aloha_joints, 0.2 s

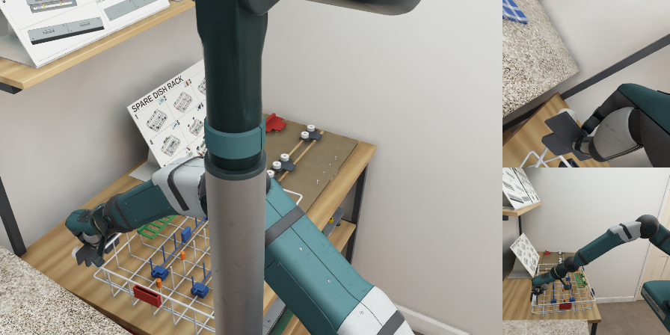R joints -83 51 79 -2 -19, 149 734 185, 22 23 -95, -13 97 21, 0, tips 15 40 124, 16 55 126, 6 45 63. Torso joints 751. Base. Camera -344 -33 998, 67 45 -58, 56 -83 0
[-1.445, 0.899, 1.387, -0.032, -0.323, 0.00, 0.015, 0.040, 0.124, 0.016, 0.055, 0.126, 0.006, 0.045, 0.063, 0.751, 0.000, 0.000, 0.000]

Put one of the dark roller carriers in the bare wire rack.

[-1.391, 0.985, 1.216, 0.046, -0.320, 0.00, 0.018, 0.054, 0.119, 0.018, 0.041, 0.121, 0.006, 0.045, 0.063, 0.752, 0.000, 0.000, 0.001]
